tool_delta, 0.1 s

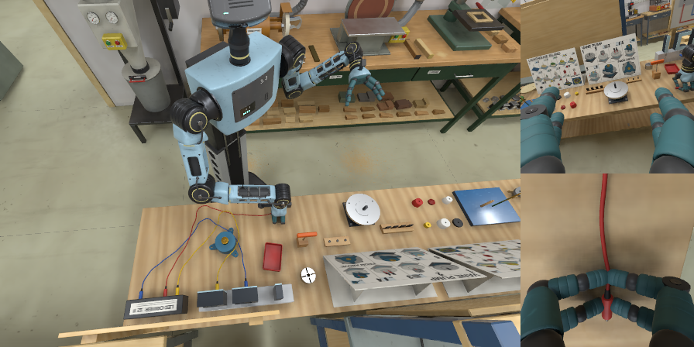R 90 1058 397, -3 100 0, -8 0 100, 0, tips 19 -5 108, 19 6 108, -19 11 108, -19 -11 108. L 442 690 771, 12 31 -94, -97 22 -5, 112, tips 19 66 131, 19 -66 131, -19 -66 131, -19 66 131. Base. Camera 1051, 1 86 51, 100 -1 0

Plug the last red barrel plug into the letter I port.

R507492470497495507500t500510491i500484486m500484487r500516487 L500500500500500500500 B500500500
